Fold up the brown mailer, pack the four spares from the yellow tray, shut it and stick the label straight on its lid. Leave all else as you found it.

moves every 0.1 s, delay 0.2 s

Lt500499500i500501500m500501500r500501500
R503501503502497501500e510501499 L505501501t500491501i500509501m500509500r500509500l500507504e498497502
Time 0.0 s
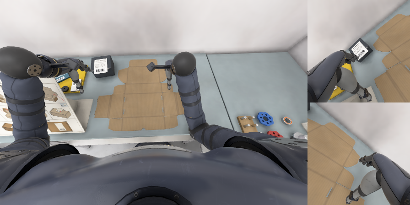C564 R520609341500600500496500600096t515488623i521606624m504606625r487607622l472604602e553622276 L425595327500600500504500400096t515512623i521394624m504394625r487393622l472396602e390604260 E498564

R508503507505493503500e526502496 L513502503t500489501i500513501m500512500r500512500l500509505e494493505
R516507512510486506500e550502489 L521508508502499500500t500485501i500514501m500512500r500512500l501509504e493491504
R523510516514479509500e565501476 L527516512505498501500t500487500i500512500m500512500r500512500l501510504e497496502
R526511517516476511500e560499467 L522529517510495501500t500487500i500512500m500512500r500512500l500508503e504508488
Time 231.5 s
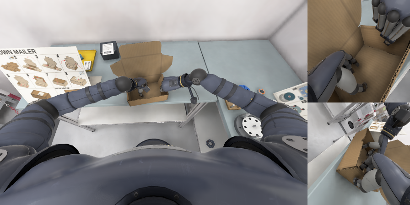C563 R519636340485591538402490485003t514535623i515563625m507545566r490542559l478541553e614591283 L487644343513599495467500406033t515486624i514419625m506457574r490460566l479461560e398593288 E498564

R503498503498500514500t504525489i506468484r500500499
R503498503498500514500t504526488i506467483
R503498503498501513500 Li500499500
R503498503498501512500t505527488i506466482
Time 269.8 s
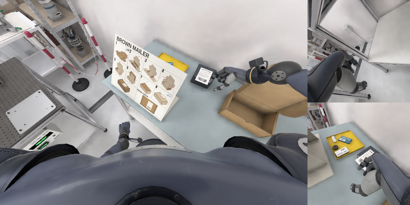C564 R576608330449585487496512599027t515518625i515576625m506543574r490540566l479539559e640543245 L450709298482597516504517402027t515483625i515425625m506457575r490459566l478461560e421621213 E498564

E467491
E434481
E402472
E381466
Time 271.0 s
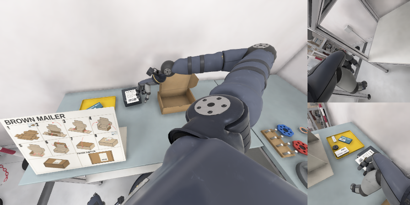C550 R482612350475585454424512564027t515518625i515576625m506543574r490540566l479539559e589547340 L421713236476597498576517437027t515483625i515425625m506457575r490459566l478461560e464624157 E450551

hold
hold
R490502499501501499500t500496500i500504500
R478504499502501498500t500488500i500512500
R462507498504502497500t500484500i500516500
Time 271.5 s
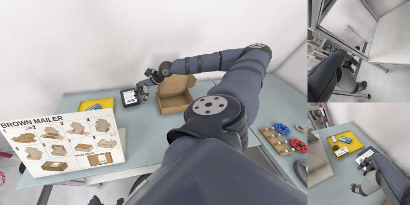C550 R480612350475585454424512564028t515517625i515576625m506543574r490540566l479539559e587548342 L421713236476597498576517437027t515483625i515425625m506457575r490459566l478461560e464624157 E450551

R449509497506503496500
R442510496506503496500
R441510497506503497500
R442511500506503497500
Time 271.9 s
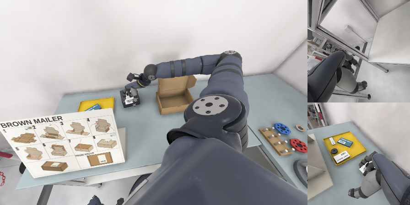C550 R457617349479590462428512568051t515501625i515592625m506543574r490540566l479539559e569561352 L421713236476597498576517437027t515483625i515425625m506457575r490459566l478461560e465624156 E450551

R444512504507502498500e440523511
R445514509507502499500e442518506
R445516512506501499500
R446517513506501499500
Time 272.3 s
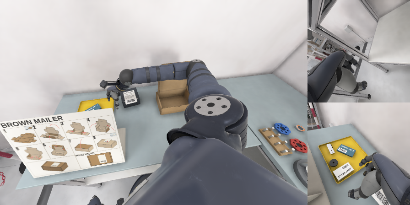C550 R432623352481594471430508571052t515501625i515592625m506543574r490540566l479539559e543572358 L421713236476597498576517437027t515483625i515425625m506457575r490459566l478461560e465624156 E450551

R446515514506501500500
R447515514506500500500
R450515513506500500500e449506487
R462511510505501500500e461502489
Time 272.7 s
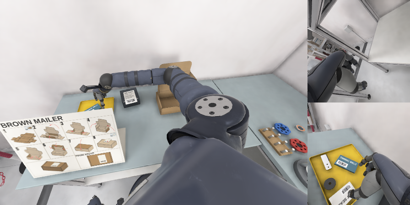C550 R411629357482596477430504572052t515501625i515592625m506543574r490540566l479539559e518578355 L421713236476597498576517437027t515483625i515425625m506457575r490459566l478461560e465624156 E450551

R476507506
R489504504502500501500
R497500502
hold
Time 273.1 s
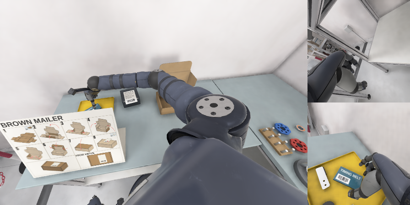C550 R399632361481597482431500572052t515501625i515592625m506543574r490540566l479539559e506578351 L421713236476597498576517437027t515483625i515425625m506457575r490459566l478461560e465624156 E450551

hold
hold
Re501510496
Re501520491
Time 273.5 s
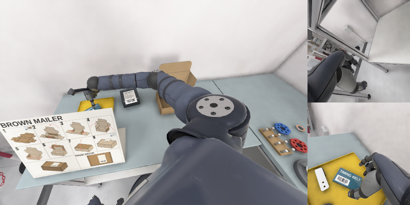C550 R399632361481597482431500572052t515501625i515592625m506543574r490540566l479539559e506579351 L421713236476597498576517437027t515483625i515425625m506457575r490459566l478461560e465624156 E450551

Re500524488
Re499524487
R500501499e498523486
Re497523485
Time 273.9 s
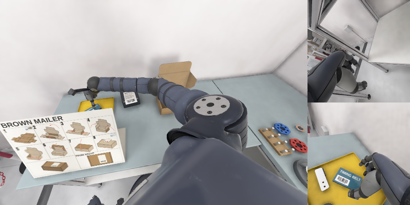C550 R399633361481596482431500572052t515501625i515592625m506543574r490540566l479539559e506588346 L421713236476597498576517437027t515483625i515425625m506457575r490459566l478461560e464624156 E450551

Re495522483
Re494521482
Re492520481
Re491519479
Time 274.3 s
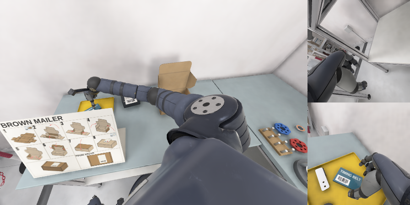C550 R399633361481596482431500572052t515501625i515592625m506543574r490540566l479539559e504598339 L421713236476597498576517437027t515483625i515425625m506457575r490459566l478461560e465624156 E450551

Re490517478
Re492511484
hold
R500500500
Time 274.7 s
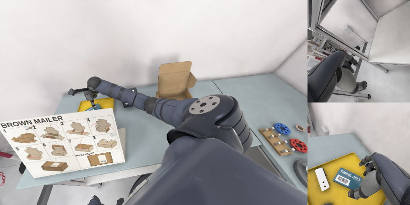C550 R399633361481597482431500572052t515501625i515592625m506543574r490540566l479539559e501605330 L421713236476597498576517437027t515483625i515425625m506457575r490459566l478461560e465624157 E450551

hold
hold
R499508498
R497516497
R496522496
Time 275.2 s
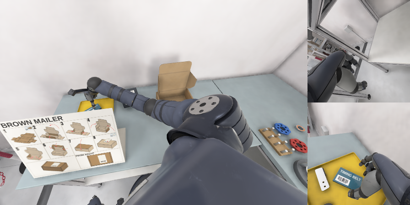C550 R399634361481597482431500572052t515501625i515592625m506543574r490540566l479539559e501606330 L421713236476597498576517437027t515483625i515425625m506457575r490459566l478461560e465624157 E450551

R496523497
R497522497
R497518497
R497512497
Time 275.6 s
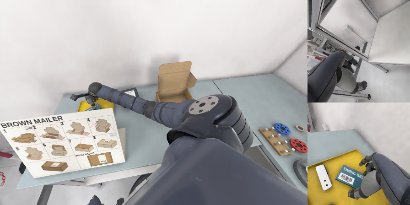C550 R397644359481597482431500572052t515501625i515592625m506543574r490540566l479539559e500608327 L421713236476597498576517437027t515483625i515425625m506457575r490459566l478461560e465624156 E450551

R498507498
hold
R501501500
Rt500504500i500495500
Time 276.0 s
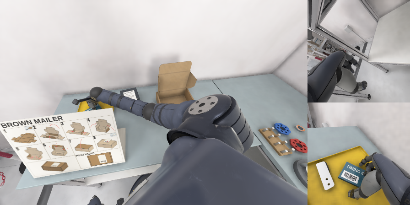C550 R396647358481597482431500572052t515501624i515592625m506543574r490540566l479539559e499608326 L421713236476597498576517437027t515483625i515425625m506457575r490459566l478461560e465624156 E450551

Rt500511500i500487500
Rt500511500i500487500
Rt500512500i500487500
Rt500511500i500495500
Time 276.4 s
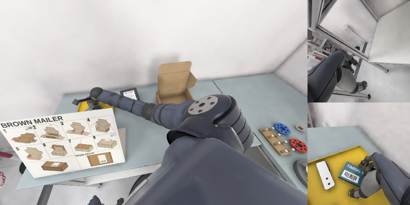C550 R396647358481597482431500572040t515507625i515582625m506543574r490540566l479539559e499608326 L421713236476597498576517437027t515483625i515425625m506457575r490459566l478461560e464624157 E450551

Rt500510500i500495500
Rt499503500i500495500
Rt500510499i501486498m500500497r500500498l500500498
Rt500518497i502478495r500500497
Rt501521497m500500497l501500497
Rt501524496i503478495m500500497r500500497
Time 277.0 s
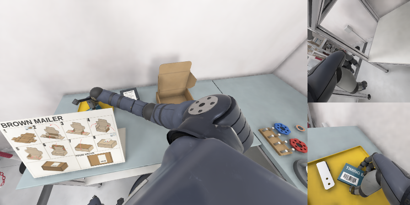C550 R396647358481597482431500572034t516511625i515576625m506543572r490540565l479539558e499608326 L421713236476597498576517437027t515483625i515425625m506457575r490459566l478461560e465624157 E450551

Rm500500497r500500497l501501498
Rm500500497l500500498
Rm500500497r500500497l500500498
hold
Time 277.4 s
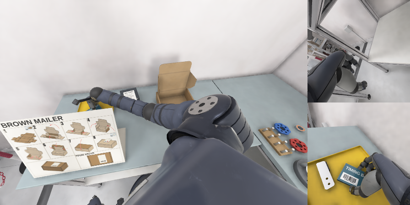C550 R396647358481597482431500572033t516512624i516575625m506544568r491540561l479540555e499608326 L421713236476597498576517437027t515483625i515425625m506457575r490459566l478461560e464624157 E450551

R500500501m500500497r500500497l500501498
R500497501
R501487501
R502477500m500501498r499501499l500501498
R503476500
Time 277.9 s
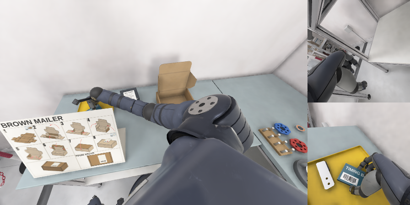C550 R397645358481597482431500572033t516512624i516575625m506544565r491540558l479541553e500608326 L421713236476597498576517437027t515483625i515425625m506457575r490459566l478461560e465624156 E450551

R503479500
R502487500m500501499r500501499
hold
hold
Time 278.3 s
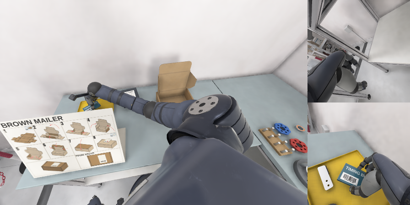C550 R398637359481597482431499572033t516512624i516575625m506545563r490541557l478541551e500607328 L421713236476597498576517437027t515483625i515425625m506457575r490459566l478461560e465624157 E450551

R510497498499500500500r500502499
R523493495497501500500
R539490491495502500500
R552487488493502500500
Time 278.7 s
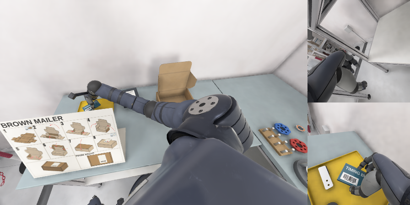C550 R403635357481596481431501573033t516512624i516575625m506545562r490543556l478541551e505609329 L421713236476597498576517437027t515483625i515425625m506457575r490459566l478461560e465624156 E450551

R558485486492502500500
R559484486492502500500e551508504
R559485486492502500500e552504503
R560485486492501500500
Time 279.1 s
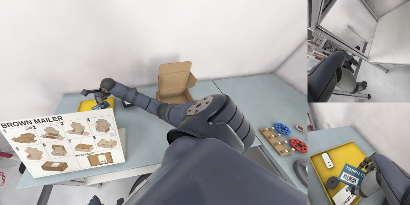C550 R424629352479594473434507575033t516512624i516575625m506545562r490543556l478541551e525614330 L421713236476597498576517437027t515483625i515425625m506457575r490459566l478461560e464624156 E450551

R561487489493501499500
R563490492494501498500
R564494496495501498500
R565497500496501498500
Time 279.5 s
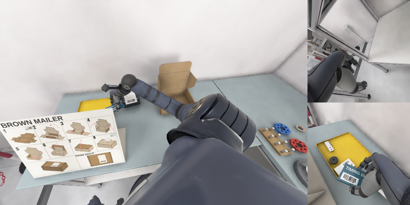C550 R454623346478591463436515575033t516512624i516575625m506545562r490543556l478541551e550613329 L421713236476597498576517437027t515483625i515425625m506457575r490459566l478461560e465624156 E450551

R565497501496501497500e558486482
R565497501497500497500e552487475
R565498502497500497500e547489468
R564498504498501498500e541491463
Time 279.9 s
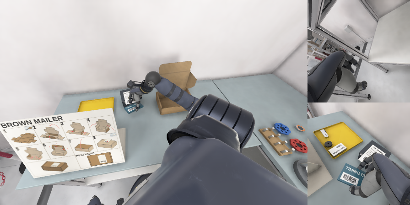C550 R483621346480589460438521576033t516512624i516575625m506545562r490543556l478541551e575608320 L421713236476597498576517437027t515483625i515425625m506457575r490459566l478461560e464624156 E450551

R563499507502501499500e533495458
R563500511504501499500
R563500513505501499500
R562501514507500499500
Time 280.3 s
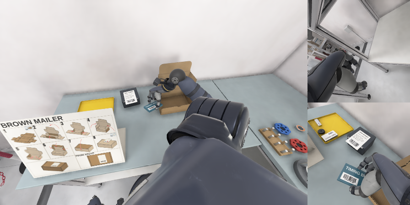C550 R510621349481590462440520577033t516512624i516575625m506545562r490543556l478541551e590605302 L421713236476597498576517437027t515483625i515425625m506457575r490459566l478461560e464624156 E450551

R561502515507500500500
R557503518507501500500
R543508525508502500500
R527515533509502501500
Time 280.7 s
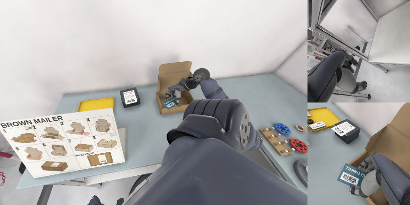C550 R534621355481594470440513579033t516512624i516575625m506545562r490543556l478541551e595604287 L421713236476597498576517437027t515483625i515425625m506457575r490459566l478461560e464624156 E450551

R513523536509501501500
R505530533508501501500
R501537523
R499540512502501500500
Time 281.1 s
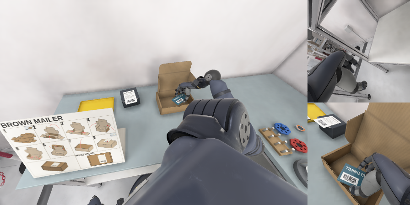C550 R544629370479596483441502581033t516512624i516575625m506545562r490543556l478541551e592607288 L421713236476597498576517437027t515483625i515425625m506457575r490459566l478461560e465624156 E450551

R499534504
R499525501
R499515500
R500507500
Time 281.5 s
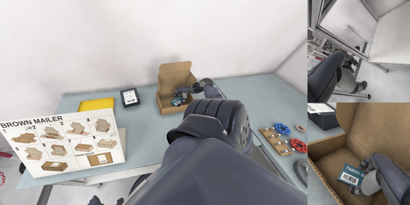C550 R544644375478597486442499582033t516512624i516575625m506545562r490543556l478541551e589611287 L421713236476597498576517437027t515483625i515425625m506457575r490459566l478461560e465624156 E450551

hold
hold
R499500500
hold
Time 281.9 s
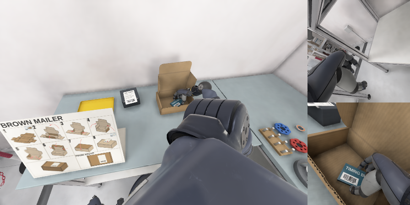C550 R544647375478597486442499582033t516512624i516575625m506545562r490543556l478541551e588611287 L421713236476597498576517437027t515483625i515425625m506457575r490459566l478461560e465624156 E450551

hold
R500500500
Rt501512499i501489498
Rt499500500i500499500
Rt500498500i500501500
Rt500497500i500502500
Rt500497500i500503500
Rt500494500i500509500m500499503r500499502l500499501
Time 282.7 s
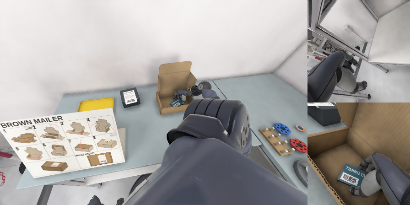C550 R544647375478597486442499582037t515509624i515578625m506545562r490543556l478541551e588611287 L421713236476597498576517437027t515483625i515425625m506457575r490459566l478461560e465624156 E450551

Ri500508500m500499506r500497503l501497503
Rt500497500r500498506l500498505
Rt500501500m500500506r500499504
Rt500503500m500500506l500500503
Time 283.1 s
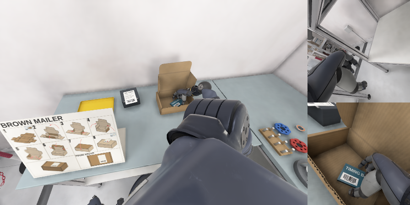C550 R544647375478597486442499582046t515504624i515586625m506544567r490540559l479539554e588611287 L421713236476597498576517437027t515483625i515425625m506457575r490459566l478461560e465624156 E450551

Rm500499505r500501504
Rl501500502
R500498500t500502500
R500494500m500500501r500500502l500500502
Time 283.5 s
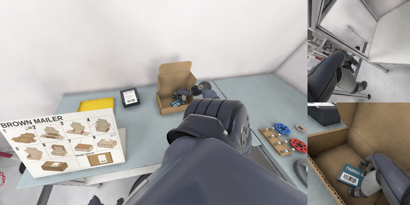C550 R544647375478597486442499582044t515506624i515586625m506543573r490541564l479539557e588611287 L421713236476597498576517437027t515483625i515425625m506457575r490459566l478461560e465624156 E450551

R500484499r500499501l500500502
R500472498
R500463494t499500500
R500458487498499500500
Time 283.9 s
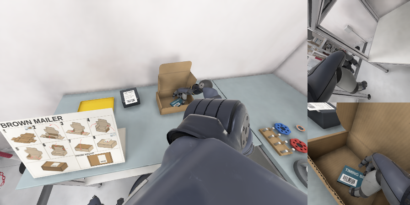C550 R544640375478597486442499582042t515508624i515586625m506543574r490541566l479539559e590610288 L421713236476597498576517437027t515483625i515425625m506457575r490459566l478461560e465624156 E450551

R498462477495499499500
R494471465491499498500
R481481462490498499500
R463490469490498499500
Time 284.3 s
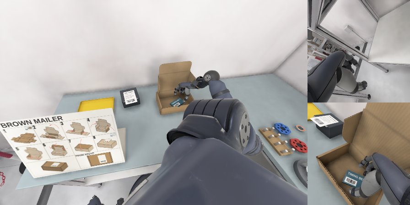C550 R543624364480596479442505581042t515508624i515586625m506543574r490540566l479539559e595605286 L421713236476597498576517437027t515483625i515425625m506457575r490459566l478461560e464624156 E450551

R449496478491499499500
R440499484492499500500
R437500486492499500500t501508500i500491500
R437499487493499500500t501502500i500497500e480503544
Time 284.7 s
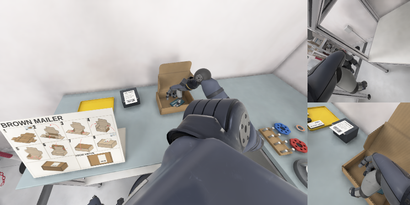C550 R522622353482592466440517578042t515508624i515586625m506543574r490540566l479539559e594604294 L421713236476597498576517437027t515483625i515425625m506457575r490459566l478461560e465624156 E450551

R437499488495499500500t501509500i500490500m500500498r500500499l500500499e475504545
R436499491497500501500t500503500i500495500m500501500r500500501l501500500
R435499495499500502500m500500501
R435499498502500503500t500503500m500500501r500500501l500500501e456507537
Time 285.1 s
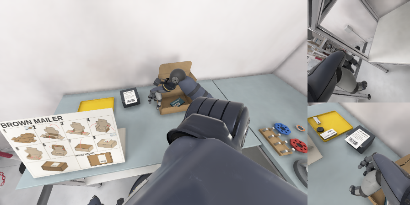C550 R494621347483589458439523576030t515515624i515577625m506544573r490540565l479539559e583605315 L421713236476597498576517437027t515483625i515425625m506457575r490459566l478461560e465624156 E450551

R434498499503500504500t500505499i500494499r500500499l500501500e448512529
R434498499503500504500t501513498i501485498m500500497r500500497l500500498e442514522
R435499499503500503500t500502500i500497500m500500499r499500500l501500500e440514515
R435502498503501504500t499497501i499505501m500500501r500500501l500500501
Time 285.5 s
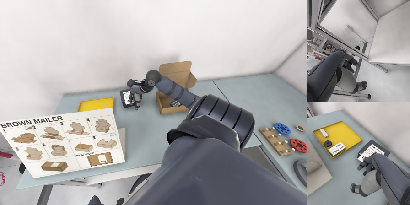C550 R462621346479590461438519576017t516523623i516567624m506544573r490540565l479539559e561609329 L421713236476597498576517437027t515483625i515425625m506457575r490459566l478461560e465624156 E450551

R437506498502501506500t499494501m500500502l500500501
R441510498501500507500
R443514498501500508500
R443516498501501508500
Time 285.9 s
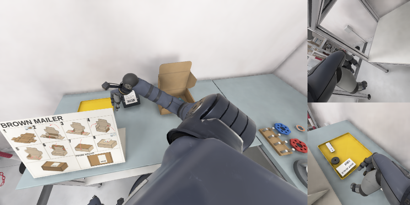C550 R439623345474589463437513577026t515518624i515575626m506544574r490540566l479539560e538614330 L421713236476597498576517437027t515483625i515425625m506457575r490459566l478461560e465624156 E450551

R443517498500501508500
R443516498500501508500
R445516498501501508500
R449515498501500508500
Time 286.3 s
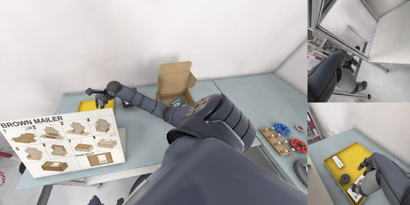C550 R410631345462585463437506577026t515518624i515575626m506544574r490540566l479539560e520617325 L421713236476597498576517437027t515483625i515425625m506457575r490459566l478461560e465624156 E450551

R460512498500500506500
R475508499500501504500
R488504500
hold
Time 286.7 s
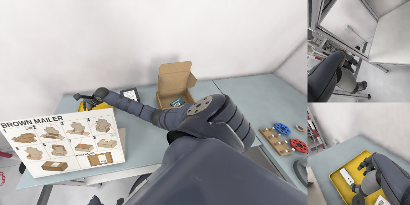C550 R395635344456582463437501578026t515518624i515575626m506544574r490540566l479539560e508616321 L421713236476597498576517437027t515483625i515425625m506457575r490459566l478461560e465624156 E450551

hold
hold
hold
R497508497500501500500e501499502
R494515493500502500500e502499502
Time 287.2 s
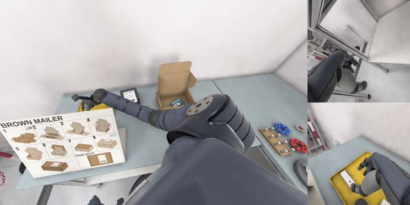C550 R395635344456582464437501578026t515518624i515575626m506544574r490540566l479539560e507616321 L421713236476597498576517437027t515483625i515425625m506457575r490459566l478461560e465624156 E450551

R493519492500502500500e499501498
R492520492500502500500e497501497
R491518492e497499500
R492514494e496498500
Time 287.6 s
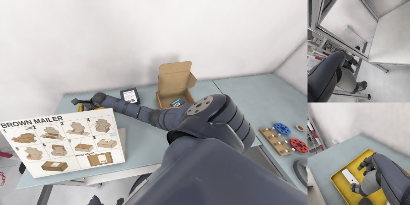C550 R392643341455582465439501580026t515518624i515575626m506544574r490540566l479539560e506616320 L421713236476597498576517437027t515483625i515425625m506457575r490459566l478461560e465624156 E450551

R495509496e497500498
R497505497e498500498
R499504499
R500503499500500500500i500501500
